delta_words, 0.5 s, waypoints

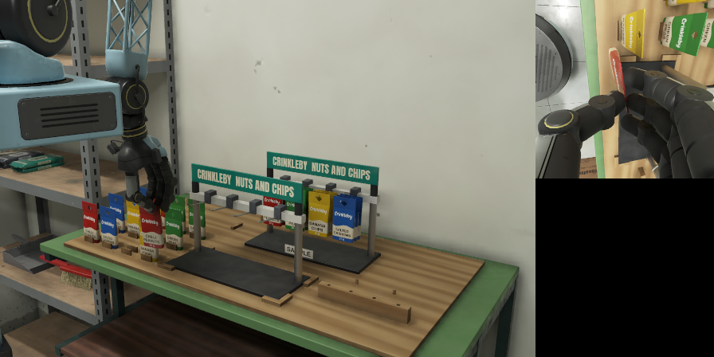R -281 423 1316, 14 97 19, 57 -24 78, 0, tips 0 -10 175, 30 6 177, 0 12 178, -30 6 177. Camera 614, 0 26 96, 100 0 0

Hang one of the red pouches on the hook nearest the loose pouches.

R right 75 up 16 near 34 tipaway 3 cw 2 tipright 2t500504498i500499500m500496499r500500500
